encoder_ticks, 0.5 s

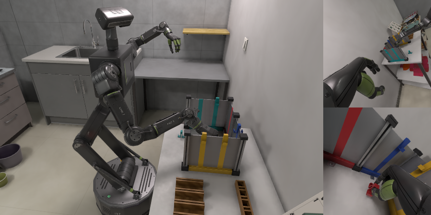R joints 32 29 -39 92 -3 -70 59, 598 -236 63, 26 -9 -96, 91 -32 27, 1, tips 15 33 124, 16 55 125, 6 44 71, -10 40 63, -21 39 57. L joints 121 104 -91 102 131 -79 -44, 342 425 387, 22 -26 -94, -60 72 -35, 44, tips 15 -17 124, 23 -76 125, 6 -76 125, -10 -40 66, -21 -39 60. Torso joints 441. Base. Camera 427 -1115 793, -10 86 -50, 99 12 0
2410,2372,1600,3096,2016,1251,2723,1,15,33,124,16,55,125,6,44,71,-10,40,63,-21,39,57,3428,3231,1008,3214,3536,1144,1549,44,15,-17,124,23,-76,125,6,-76,125,-10,-40,66,-21,-39,60,441,0,0,2048

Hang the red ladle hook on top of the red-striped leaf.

2544,2356,1618,3134,2198,1153,2552,0,16,46,121,18,45,122,6,44,65,-10,40,58,-21,40,53,3428,3231,1007,3212,3537,1144,1547,45,15,-16,124,23,-76,125,6,-76,125,-10,-40,65,-21,-39,60,441,0,0,2048
